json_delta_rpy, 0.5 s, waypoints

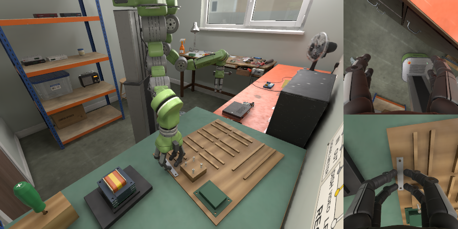R 243 -631 897, 0 1 -100, 73 69 1, 12, tips 19 -14 146, 18 14 147, -18 14 146, -18 -14 146. L 450 251 846, 0 0 -100, 0 -100 0, 126, tips 18 74 147, 18 -74 147, -18 -74 147, -18 74 147. Base. Camera 349 -1036 1378, -19 82 -54, 98 21 -3

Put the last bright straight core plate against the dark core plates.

{"right": {"position": {"x": -0.2, "y": 0.6, "z": -19.0}, "rotation": {"roll": -0.4, "pitch": -0.1, "yaw": -0.5}, "index": {"index_x": 0.0, "index_y": 0.6, "index_z": 0.3}, "middle": {"middle_x": 0.0, "middle_y": 0.4, "middle_z": 0.0}, "ring": {"ring_x": 0.0, "ring_y": -0.4, "ring_z": 0.0}}, "left": {"position": {"x": -0.1, "y": 0.3, "z": 0.0}}, "base": {"forward": 0.1, "left": 0.0, "turn_left": 0.0}}
